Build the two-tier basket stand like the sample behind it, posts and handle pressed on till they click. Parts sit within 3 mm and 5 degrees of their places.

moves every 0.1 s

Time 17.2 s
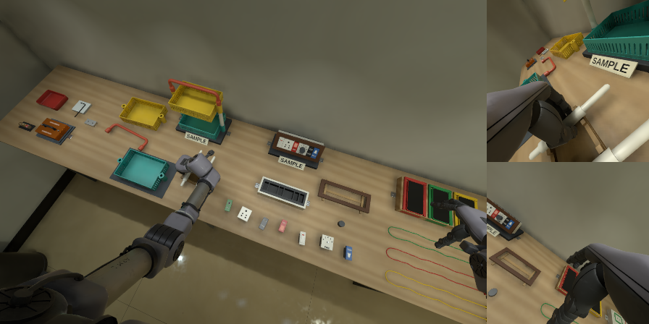C565 R642652270500600500535500594096t515488623i526605624m505606625r484606622l460602603e612613169 L440725346500600500585500448012t515467624i522439625m505440625r488441622l470443609e447647258 E520566

L500486500r500503499
L500479500
L500477500t500490497
L500481500
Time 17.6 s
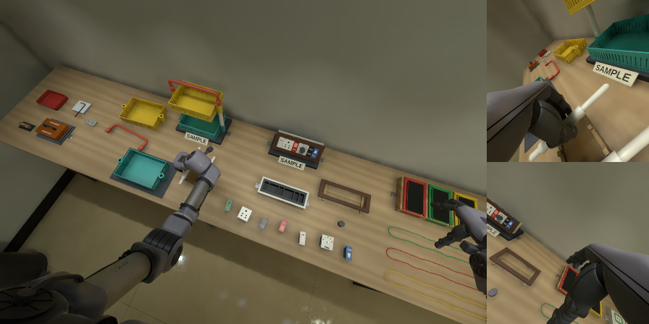C565 R642652270500600500535500594096t515488623i526605624m505606625r484606622l460602603e612613169 L440717346500600500585500448012t516467624i522439625m505440625r488442622l470443609e446648255 E520566

L500487500
L500494500
hold
hold
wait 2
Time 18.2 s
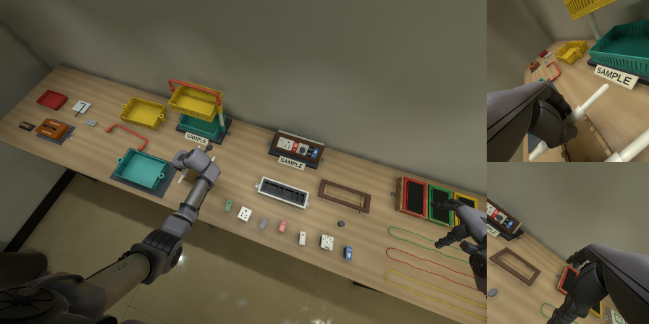C565 R642652270500600500535500594096t515488623i526605624m505606625r484606622l460602603e612613169 L440714346500600500585500448012t516467624i522439625m505440625r488442622l470443609e446648254 E520566

L502498499502502498500
L503495497503503495500
R500500500 L505492494505505491500
L506489493507507489500
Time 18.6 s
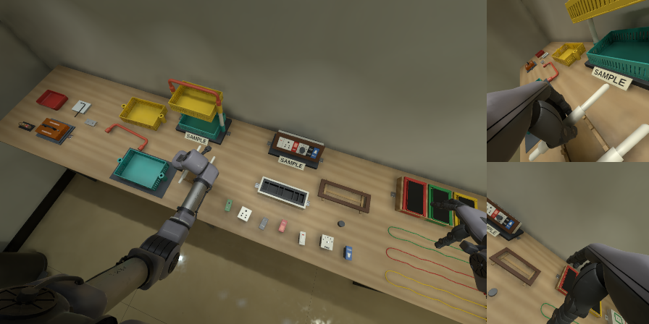C565 R643652270500600500535500594096t515488623i526605624m505606625r484606622l460602603e612613169 L441712345507600504583496444012t516467624i522439625m505440625r488442622l470443609e444650249 E520566

L509486492508508487500
L511485492509509486500
L512485493509509485500
L512485493509509485500
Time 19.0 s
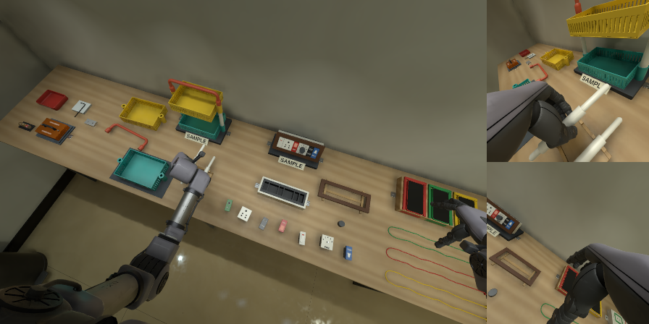C565 R643652270500600500535500594096t515488623i526605624m505606625r484606622l460602603e612613169 L446706342528595514574488433012t516467624i522439625m505440625r488442622l470443609e437652238 E520566

L513483493509510485500
L515482492509510484500
L515481492509509485500
L515479492509509485500
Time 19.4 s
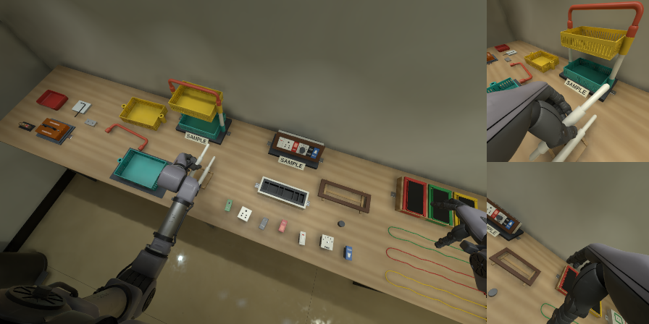C565 R643652270500600500535500594096t515488623i526605624m505606625r484606622l460602603e612613169 L453698339550584520561483422012t516467624i522439625m505440625r488442622l470443609e430652229 E520566

L516476491510509485500
L516475491510509485500
L516474490509509484500
L516472489509509484500
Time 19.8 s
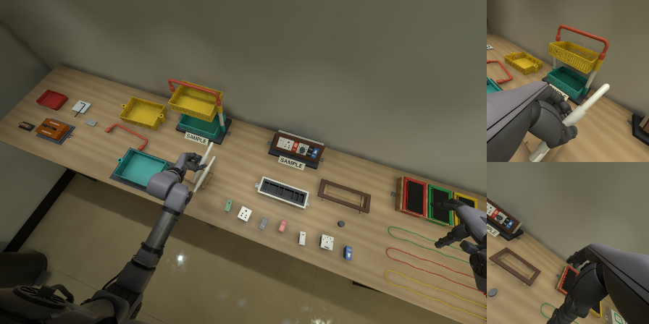C565 R643652270500600500535500594096t515488623i526605624m505606625r484606622l460602603e612613169 L461687335570568523546483413012t515467624i522439625m505440625r488442622l470443609e422651221 E520566

L516472489509509485500
L516473488509509486500
L514478491507508488500
L511483493506506490500
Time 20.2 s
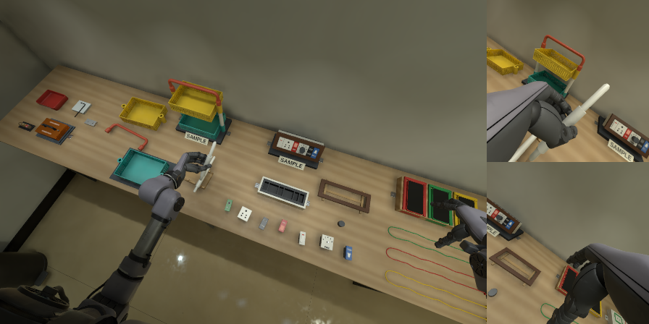C565 R643652270500600500535500594096t515488623i526605624m505606625r484606622l460602603e612613169 L468675330584550521532486406012t515467624i522439625m505440625r488442622l470443609e416649217 E520566

L508489495504504493500
L505492497503503495500
L502496499501502498500t499491498r500503499
hold
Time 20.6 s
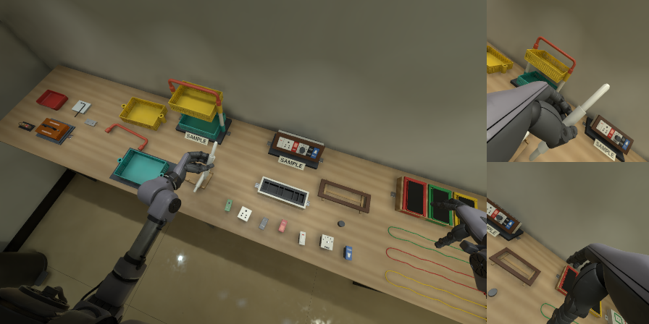C565 R642652270500600500535500594096t515488623i526605624m505606625r484606622l460602603e612613169 L471671329588543519526488404012t515467624i522439625m505440625r488442622l470443609e414648216 E520566

hold
hold
B500501501
B501508506
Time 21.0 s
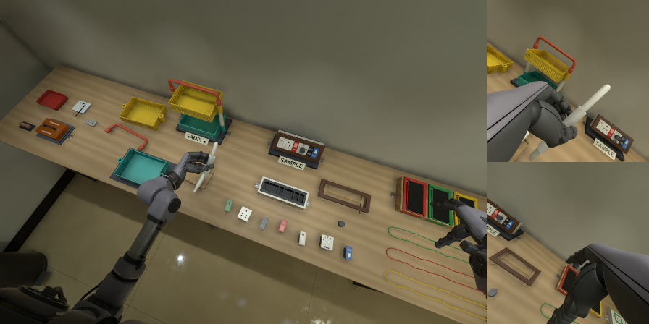C565 R643652270500600500535500594096t515488623i526605624m505606625r484606622l460602603e612613169 L471672329588543519526488404013t515467624i522439625m505440625r488442622l470443609e413648216 E520566

B503520515
B504535526
B505548535
B506556541
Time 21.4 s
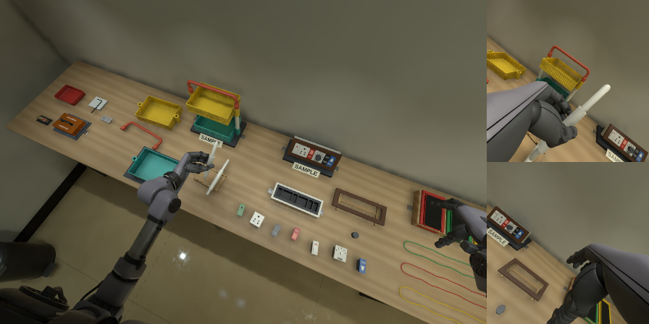C565 R643652270500600500535500594096t515488623i526605624m505606625r484606622l460602603e612613169 L471672329588543519526488404013t515467624i522439625m505440625r488442622l470443609e413648216 E520566

B506561544
B506561544
B505556541
B505550537
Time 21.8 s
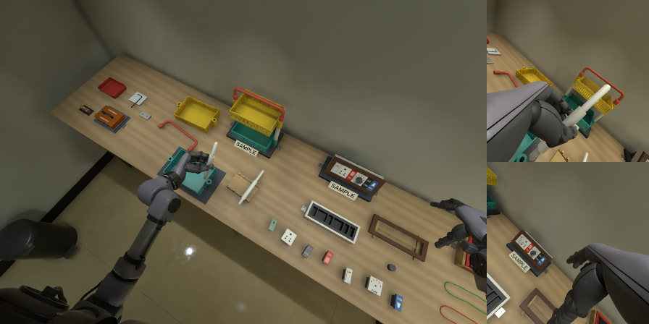C565 R642652270500600500535500594096t515488623i526605624m505606625r484606622l460602603e612614169 L471672329588543519526488404013t515467624i522439625m505440625r488442622l470443609e413648216 E520566

B504538529
B503524519
Lt501490497
hold
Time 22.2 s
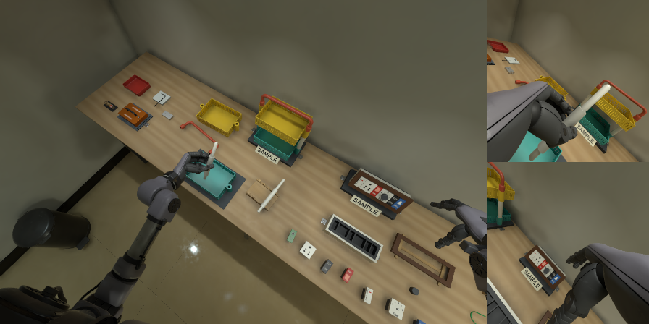C565 R642652270500600500535500594096t515488623i526605624m505606625r484606622l460602603e612614169 L470671329588543519526488404013t515467624i522439625m505440625r488442622l470443609e413648216 E520566

L503501499
hold
hold
hold
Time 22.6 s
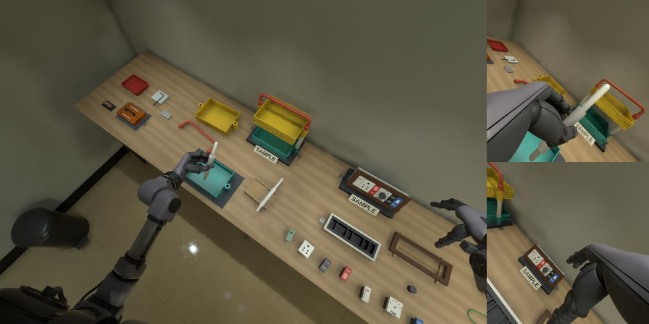C565 R642652270500600500535500594096t515488623i526605624m505606625r484606622l460602603e612613169 L471672329588543519526488404013t515467624i522439625m505440625r488442622l470443609e414648216 E520566

hold
L502501499501503500500
L504503498501506500500
L506505498502509500500
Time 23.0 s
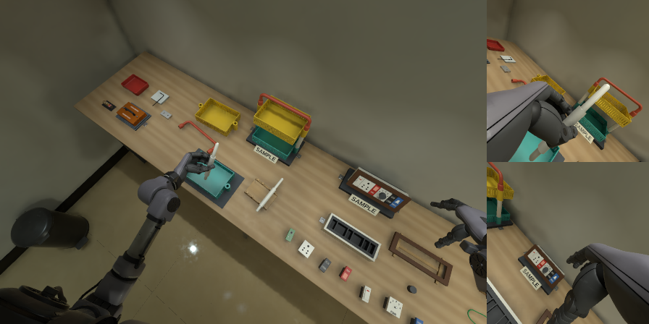C565 R643652270500600500535500594096t515488623i526605624m505606625r484606622l460602603e612613169 L472672328589543516522489403012t515467624i522439625m505440625r488442622l470443609e412648217 E520566

L508507497503512500500
L510508495504514499500
L510508493505514498500
L510507493506513496500
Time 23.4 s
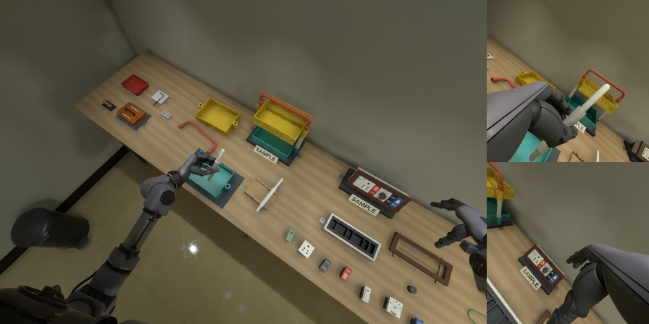C565 R643652270500600500535500594096t515488623i526605624m505606625r484606622l460602603e612613169 L476675326591541502504494400013t515467624i522439625m505440625r488442622l470443609e408647222 E520566

L509506493506511495500
L508505495506509493500
L506505495506507493500
L505506497505504492500
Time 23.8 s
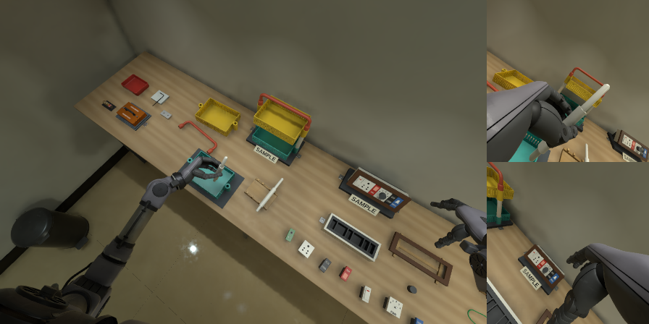C565 R643652270500600500535500594096t515488623i526605624m505606625r484606622l460602603e612613169 L479678323594533492491504401012t515467624i522439625m505441625r488442622l470443609e404645227 E520566

L504506498505502492500
L504507498504501491500
L504509498504500490500
L505511498503498489500
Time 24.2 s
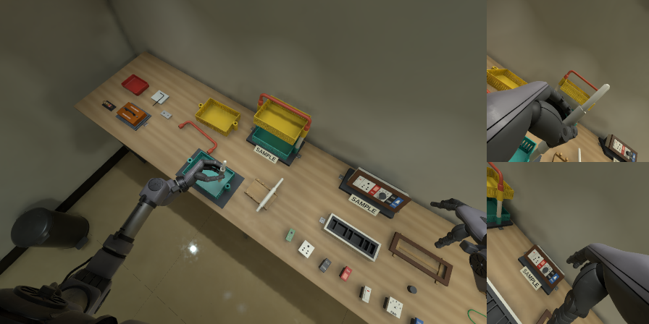C565 R642652270500600500535500594096t515488623i526605624m505606625r484606622l460602603e612613169 L481680322598521493490511401012t515467624i522439625m505441625r488442622l470443609e404645231 E520566

L505512498502497489500
L505512497501497489500
L505512498501496490500
L504515498500497493500
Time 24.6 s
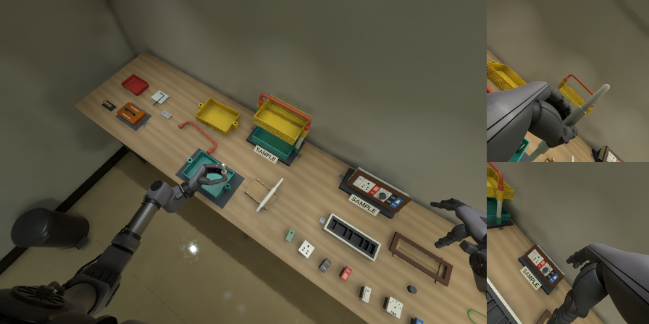C565 R642652270500600500535500594096t515488623i526605624m505606625r484606622l460602603e612613169 L484685321600505498497515401012t515467624i522439625m505441625r488442622l470443609e410647233 E520566

L502518499500499497500
L500517500500500499500
L500513500
L500507500t499490497
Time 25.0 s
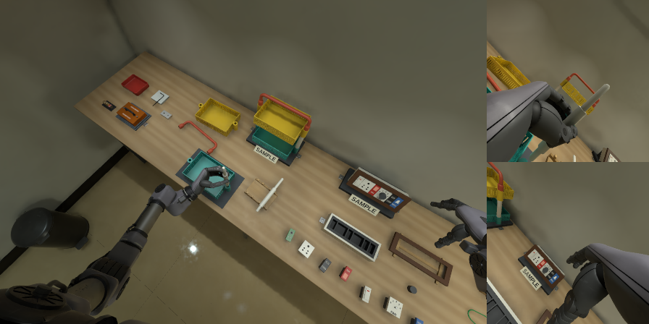C565 R642652270500600500535500594096t515488623i526605624m505606625r484606622l460602603e612613169 L484691321600502499499515401012t515467624i522439625m505441625r488442622l470443609e414648237 E520566

hold
hold
hold
hold
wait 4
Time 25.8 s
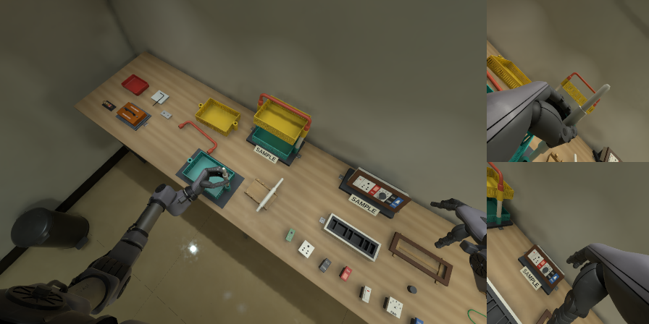C565 R643652270500600500535500594096t515488623i526605624m505606625r484606622l460602603e612613169 L484692321600502499499515401012t515467624i522439625m505440625r488442622l470443609e414648237 E520566

L500504500
L500507500499500500500
L500508500
L500507500
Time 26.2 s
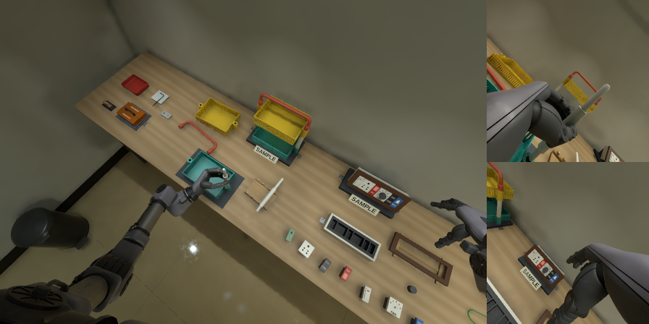C565 R643652270500600500535500594096t515488623i526605624m505606625r484606622l460602603e612613169 L484694321600502499499514401012t515467624i522439625m505440625r488442622l470443609e415649238 E520566

L500506500
L500505500
hold
hold
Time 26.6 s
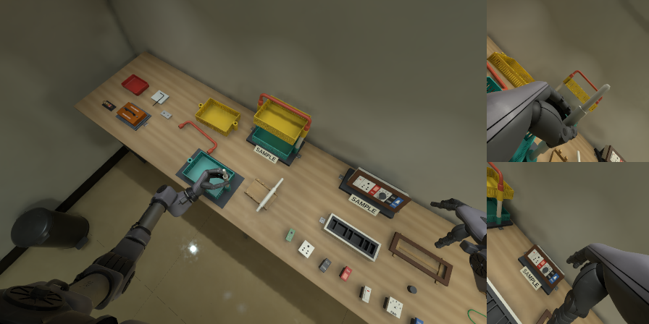C565 R642652270500600500535500594096t515488623i526605624m505606625r484606622l460602603e612613169 L484696321600502499499514401012t515467624i522439625m505440625r488442622l470443609e416649239 E520566

hold
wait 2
L500507500
L500514500
L500515501
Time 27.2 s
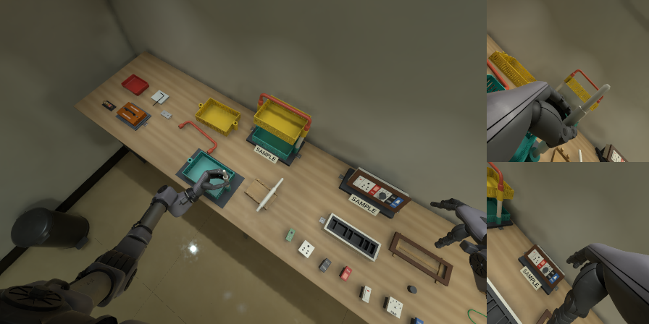C565 R643652270500600500535500594096t515488623i526605624m505606625r484606622l460602603e612613169 L484699321600502499499514401012t515467624i522439625m505440625r488442622l470443609e418649242 E520566

L500512501
L500507500
Lt500492498i500503499m500502499
Lt500497500i500501500m500501500r500501500
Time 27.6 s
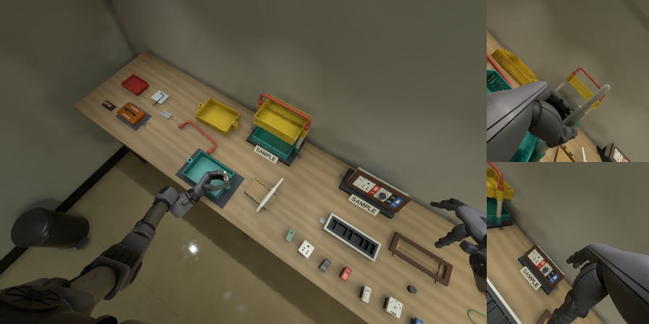C565 R643652270500600500535500594096t515488623i526605624m505606625r484606622l460602603e612613169 L484702321600502499499514401013t515467624i522439625m505440625r488442622l470443609e420649245 E520566

Lt500501500i500499500m500499500r500499500
Ll500499500
Li500499500m500499500r500499500l500498500
Lt500501500i500499500m500499500r500499500
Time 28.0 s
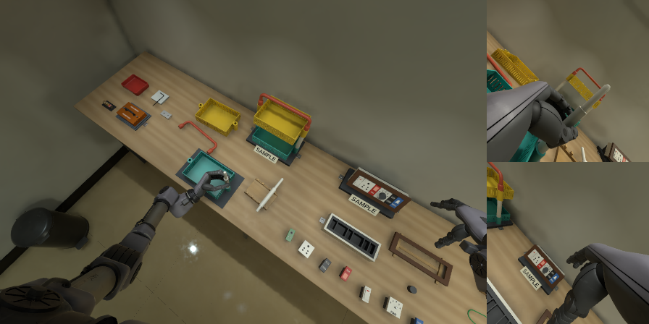C565 R642652270500600500535500594096t515488623i526605624m505606625r484606622l460602603e612613169 L484702321600502499499514401016t515469624i522437625m505439625r488441622l470442609e420649245 E520566

Lt500503500i500497500m500497500r500497500l499496500
Lt500508500i501493500m500492500r499492500l498493500
Lt500507500m500492500r499490500l498492500
Ll498491500
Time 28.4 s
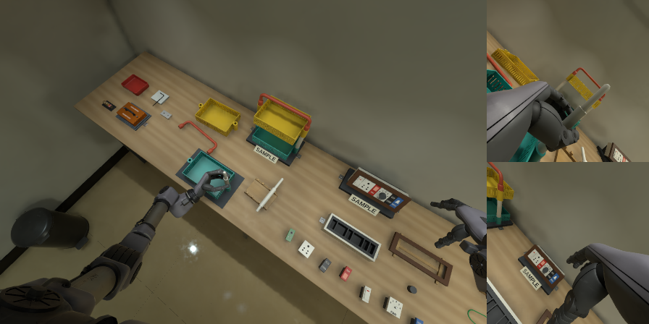C565 R643652270500600500535500594096t515488623i526605624m505606625r484606622l460602603e612613169 L484702321600502499499514401028t515475625i522431625m505433625r488434622l468435609e420649245 E520566

Lt500501500
hold
hold
hold
L491500500t500503500i500497500m500497500r500497500l499497500
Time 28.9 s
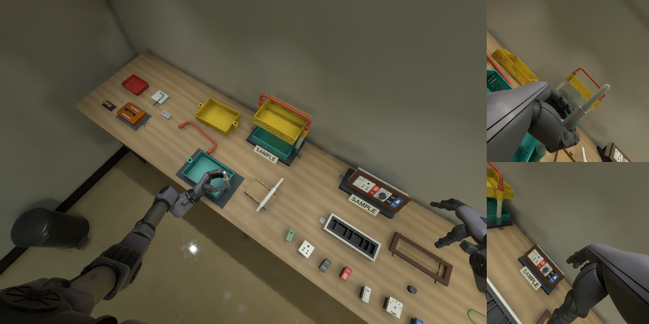C565 R643652270500600500535500594096t515488623i526605624m505606625r484606622l460602603e612613169 L484702321600502499499514401031t515476625i523430625m505430625r487430622l467429609e420649245 E520566

L481500500t500506500i500495500m500494500r499494500l499495500
L471499500t500505500
L469495502500501501500
L474483507500506504500
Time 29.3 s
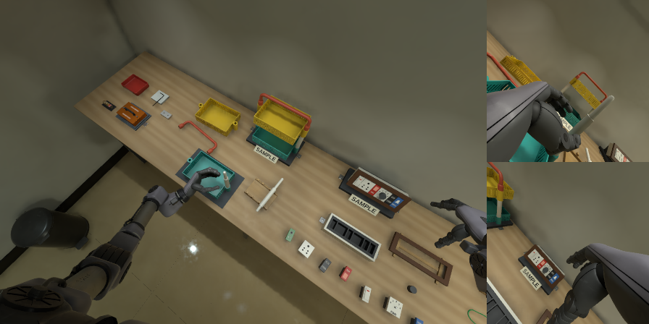C565 R643652270500600500535500594096t515488623i526605624m505606625r484606622l460602603e612613169 L474701321600503499498514401041t515481624i523425625m505425625r487424622l466424609e413647245 E520566

L482469513501511506500
L490465512499513510500
L495470507496512513500
L497479500493509514500
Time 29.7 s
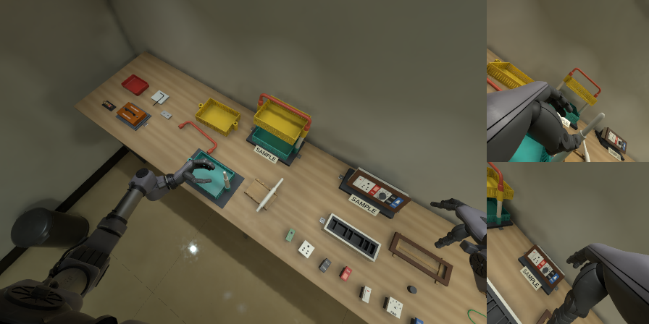C565 R643652270500600500535500594096t515488623i526605624m505606625r484606622l460602603e612613169 L468688325596519480478508403042t515481624i523425625m505424625r487424622l466424609e401643244 E520566

L496488497491506515500
L495497494490501515500
L492504493490497515500
L489509493490494514500
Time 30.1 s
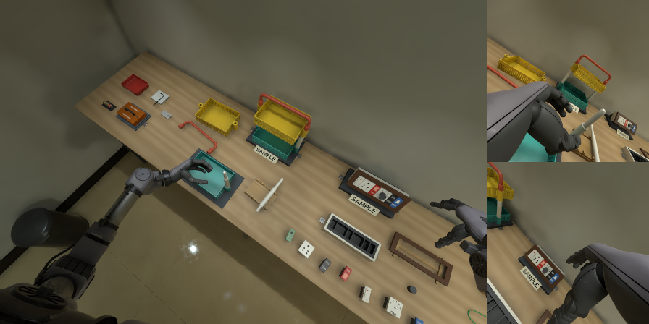C565 R643652270500600500535500594096t515488623i526605624m505606625r484606622l460602603e612613169 L465688322590536476478490403042t515481624i523425625m505424625r487424622l466424609e395640238 E520566

L487512494489491514500
L485512494490488513500
L484512493491487512500
L482512492493486511500
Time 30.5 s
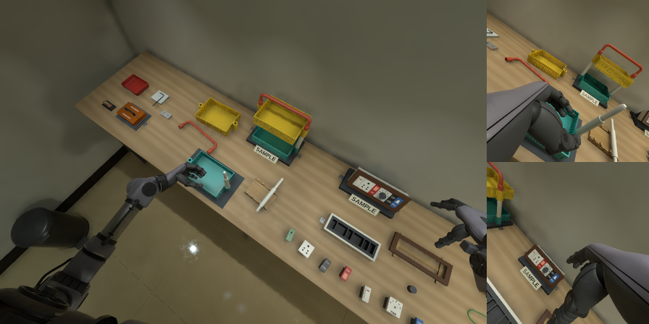C565 R642652270500600500535500594096t515488623i526605624m505606625r484606622l460602603e612613169 L458694320586549484498474404042t515481624i523425625m505424625r487424622l466424609e394640229 E520566

L481511492493484510500
L480509489494484509500
L479507487495484509500
L478506484496483510500
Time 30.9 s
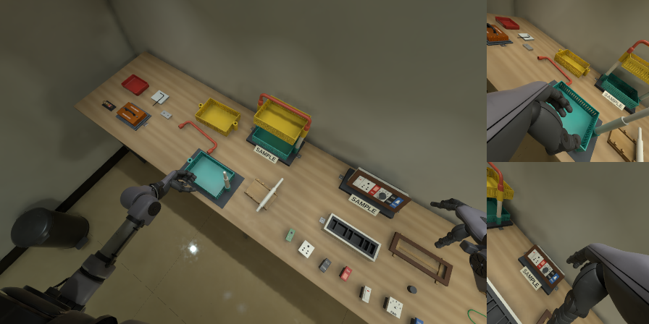C565 R642652270500600500535500594096t515488623i526605624m505606625r484606622l460602603e612613169 L449697316580560499524468408042t515481624i523425625m505424625r487424622l466424609e394640218 E520566

L478504481496483510500
L478502478496483510500
L476501475496484511500
L474500471496484512500
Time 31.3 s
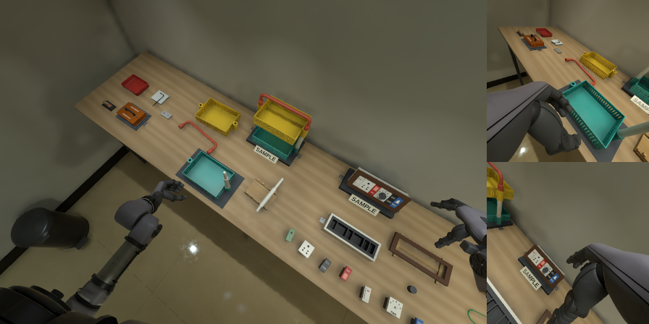C565 R643652270500600500535500594096t515488623i526605624m505606625r484606622l460602603e612613169 L439698307568572514549469419042t515481624i523425625m505424625r487424622l466424609e396637205 E520566

L474499470496485512500
L473497469496486513500
L473496470496487513500
L477495474497489511500
